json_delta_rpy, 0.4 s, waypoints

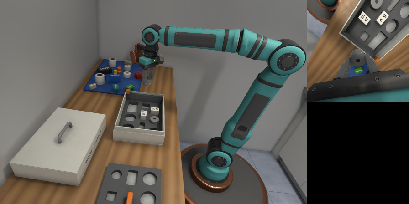R 538 -27 984, 0 -1 -100, 42 91 -1, 43. Base. Camera 322 850 1442, 16 -82 -55, -96 -26 12

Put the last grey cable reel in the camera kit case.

{"arm": {"position": {"x": -75.6, "y": 155.5, "z": -0.7}, "rotation": {"roll": 0.6, "pitch": 0.0, "yaw": -5.4}, "grip": 0.33}}
